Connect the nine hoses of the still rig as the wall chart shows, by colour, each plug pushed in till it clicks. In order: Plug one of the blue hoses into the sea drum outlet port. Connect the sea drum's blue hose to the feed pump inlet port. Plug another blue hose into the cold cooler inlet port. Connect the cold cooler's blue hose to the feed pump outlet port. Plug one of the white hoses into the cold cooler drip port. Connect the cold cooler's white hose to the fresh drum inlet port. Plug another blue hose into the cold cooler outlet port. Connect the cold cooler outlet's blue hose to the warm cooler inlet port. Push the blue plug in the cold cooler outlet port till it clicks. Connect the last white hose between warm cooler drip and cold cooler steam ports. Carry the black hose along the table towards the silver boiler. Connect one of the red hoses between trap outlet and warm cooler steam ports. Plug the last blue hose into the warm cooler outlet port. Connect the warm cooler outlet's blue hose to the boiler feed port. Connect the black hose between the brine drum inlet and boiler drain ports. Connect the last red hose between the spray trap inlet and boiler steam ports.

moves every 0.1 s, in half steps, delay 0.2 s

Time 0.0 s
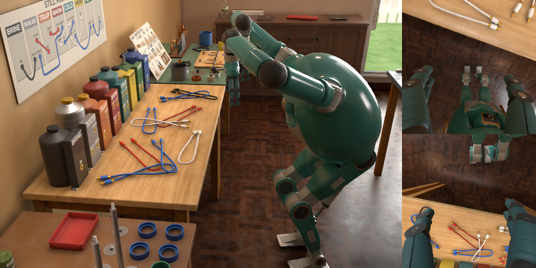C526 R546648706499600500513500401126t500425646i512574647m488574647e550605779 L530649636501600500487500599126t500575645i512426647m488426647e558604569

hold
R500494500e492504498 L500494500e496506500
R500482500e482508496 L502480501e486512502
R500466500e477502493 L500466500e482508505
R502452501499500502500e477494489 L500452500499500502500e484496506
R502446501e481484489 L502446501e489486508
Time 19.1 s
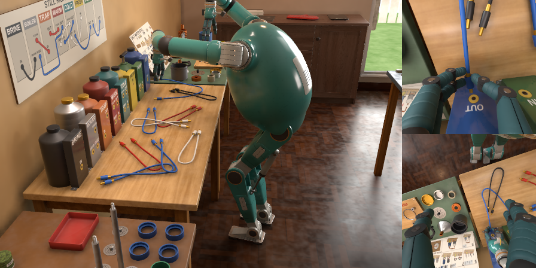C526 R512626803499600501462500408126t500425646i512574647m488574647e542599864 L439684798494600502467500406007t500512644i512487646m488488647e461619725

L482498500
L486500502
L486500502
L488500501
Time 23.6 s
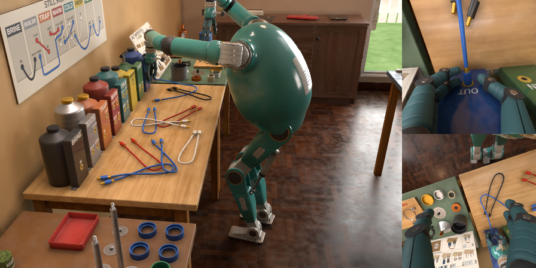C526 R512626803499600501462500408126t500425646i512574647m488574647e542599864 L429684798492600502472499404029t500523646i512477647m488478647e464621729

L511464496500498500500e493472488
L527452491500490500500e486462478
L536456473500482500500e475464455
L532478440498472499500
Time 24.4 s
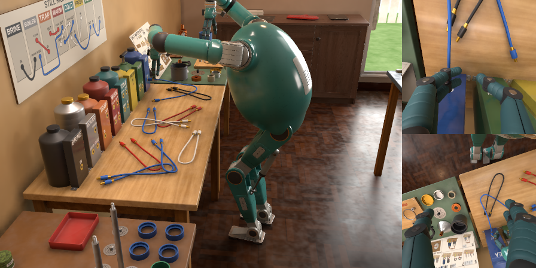C526 R512626803499600500462500408126t500425646i512574647m488574647e542599864 L437676779493600498504498400026t500522646i512479647m488479647e454613707

L508528402498456495500
L506522420497468496500
L504518442496478498500
L502512463498488499500
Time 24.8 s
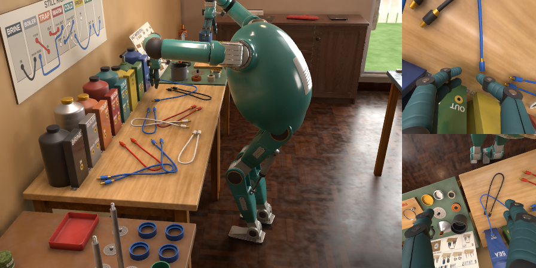C526 R512626803499600500462500408126t500425646i512574647m488574647e542599864 L440681759496600495535497406026t500522646i512479647m488479647e451613691

L502506479499494497500
L501504489
L500502496
hold
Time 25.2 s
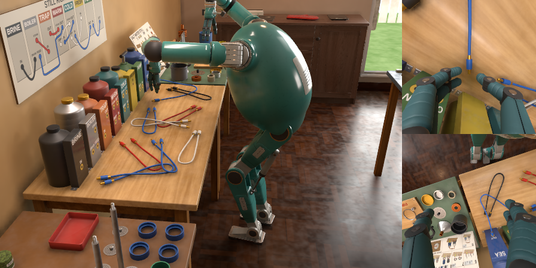C526 R512626803499600500462500408126t500425646i512574647m488574647e542599864 L440683752498600494543495410026t500522646i512479647m488479647e450614682

L500500500
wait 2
L504496478
L509492455
L508490446
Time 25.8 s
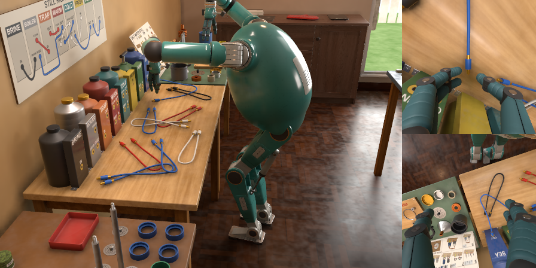C526 R512626803499600500462500408126t500425646i512574647m488574647e542599864 L441683750498600493543495410026t500522646i512479647m488479647e451614680

L509490451
L505492467
L503496481
hold
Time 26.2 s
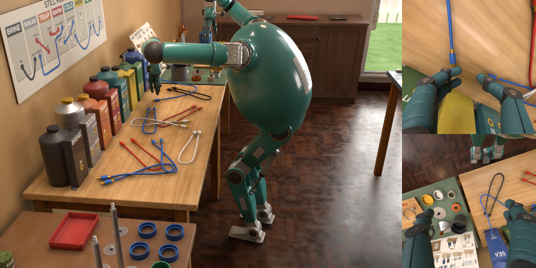C526 R512626803499600500462500407126t500425646i512574647m488574647e542599864 L442681740497600494543495410026t500522646i512479647m488479647e452612670

hold
hold
L502504510499498502500
L502508523498498504500
L503514539496498507500e493500546
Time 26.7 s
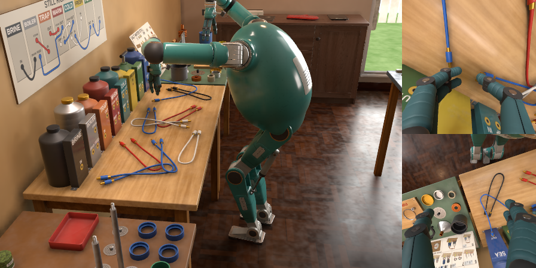C526 R512626803499600501462500408126t500425646i512574647m488574647e542599864 L442681739498600493543495410026t500522646i512479647m488479647e452612670

L507520550495496511500
L508526553494496513500
L508532548494496513500
L504542529496496509500
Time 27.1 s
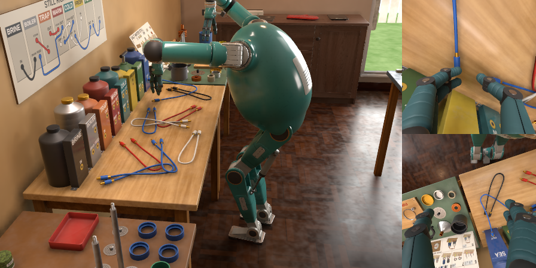C526 R512626803499600501462500408126t500425646i512574647m488574647e542599864 L443685748492599490546495411026t500522646i512479647m488479647e450614682

L502546510497498505500
L500538500
L500526500
L500512500
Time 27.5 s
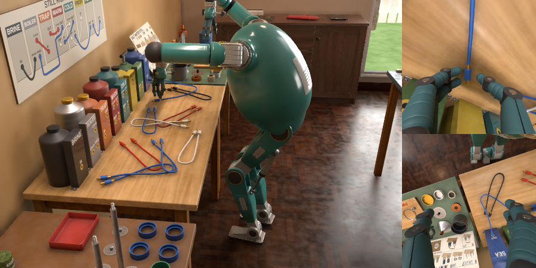C526 R512626803499600501462500408126t500425646i512574647m488574647e542599864 L444694753486598486548494412026t500522646i512479647m488479647e450619689

L500506500
hold
hold
hold
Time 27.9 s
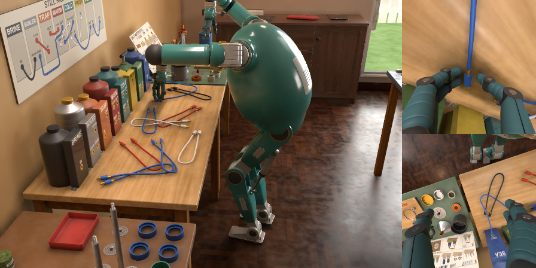C526 R512626803499600501462500408126t500425646i512574647m488574647e542599864 L444696753486598487548495412026t500522646i512479646m488479647e450620689

L500504500
L500506500
L500500500
Li500499501
Li500499501
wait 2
Li500498500
Lt500497500i500503500m500503500
L500502500t500495500i500505500m500505500
Lt500495500
L501504498t500495500i500505500m500505500
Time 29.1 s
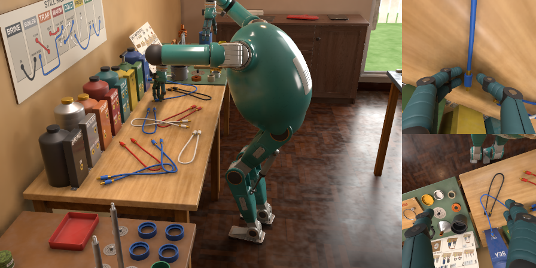C526 R512626803499600501462500408126t500425646i512574647m488574647e542599864 L444696753486598487548495412024t500521646i512480647m488480647e450620689

Lt500495500i500505500m500505500
Lt500495500i500505500m500505500
Lt500495500i500505500m500505500
Lt500500499i500505500m500501500
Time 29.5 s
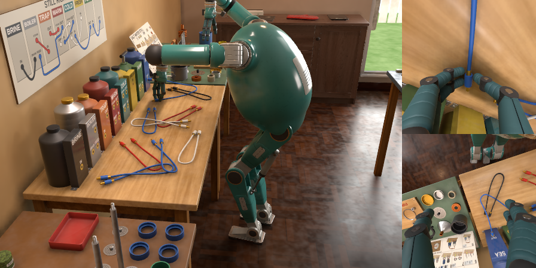C526 R512626803499600501462500408126t500425646i512574647m488574647e542599864 L444696753486598487548495412013t500515646i512485647m488485647e450620689

Lt500501499i500505500m500500499
Lt500493497i500504498m500506497
Lt500485494i500509496m500512496
Lt500478491i500513494m500516494
